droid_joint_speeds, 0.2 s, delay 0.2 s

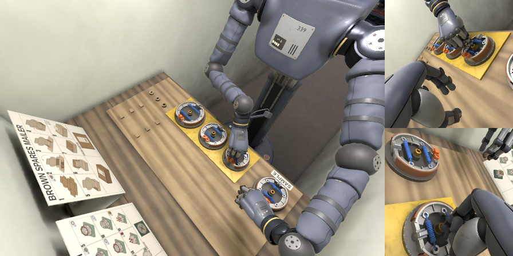R joints 23 6 -62 103 11 -71 22, 405 119 72, 3 3 -100, 70 71 4, 0, tips 21 44 80, 17 46 124, 6 43 74, -10 40 67, -23 39 60. L joints 55 33 -41 46 98 -103 -113, 565 272 144, 1 -24 -97, 44 87 -21, 31, tips 15 -24 124, 24 -70 125, 7 -70 126, -10 -40 66, -22 -39 60. Torso joints 787. Base. Camera 806 239 800, -39 -40 -83, -75 66 3

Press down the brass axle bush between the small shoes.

[-0.02, 0.02, 0.00, -0.04, -0.01, 0.07, -0.01, 1.00, 0.000, 0.000, 0.000, -0.002, 0.007, 0.005, 0.000, 0.000, 0.000, 0.000, 0.000, 0.000, 0.000, 0.000, 0.000, 0.01, -0.01, 0.00, -0.02, 0.00, 0.00, -0.01, 0.67, 0.000, 0.000, 0.000, 0.000, 0.000, 0.000, 0.000, 0.000, 0.000, 0.000, 0.000, 0.000, 0.000, 0.000, 0.000, -0.001, 0.000, 0.000, 0.00]
